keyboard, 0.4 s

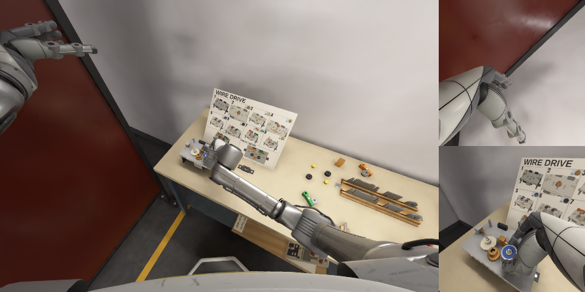R -56 672 484, -53 84 11, 25 4 97, 24, tips 13 19 134, 17 68 136, 7 49 68, -11 47 60. L -315 146 405, 51 10 85, 85 7 -52, 104, tips 9 10 133, 25 -112 135, 6 -113 135, -11 -113 131. Base. Camera 781, 0 78 62, 100 0 0

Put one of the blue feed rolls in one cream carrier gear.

R> d8 r28 s7 e2 z5 thumb -1 -5 0 index 0 6 0 middle 0 0 1
